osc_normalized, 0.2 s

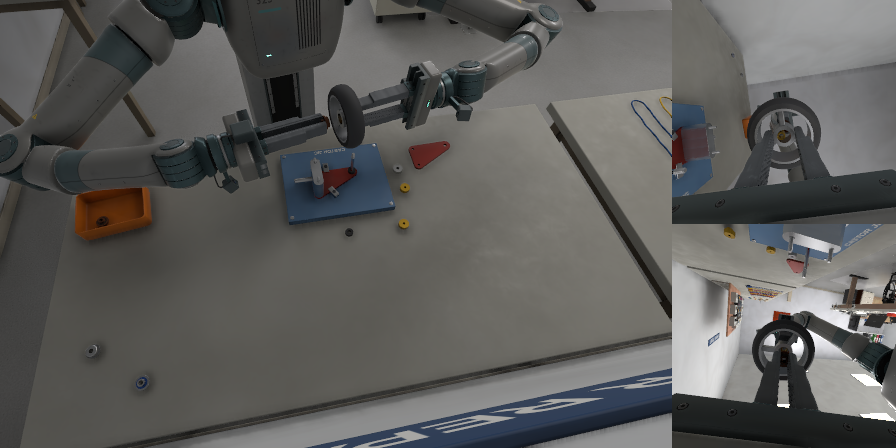R 451 -57 1020, 0 100 0, -100 0 0, 12. L 453 18 1020, 0 -100 0, 0 0 100, 34. Base. Camera 896 -216 1508, -42 20 -88, 38 92 2

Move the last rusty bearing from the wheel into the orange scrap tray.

[-0.002, -0.097, -0.006, -0.014, -0.002, 0.000, 0.99, 0.000, 0.000, 0.000, 0.000, 0.000, 0.000, 1.00, 0.000, 0.000, 0.000]
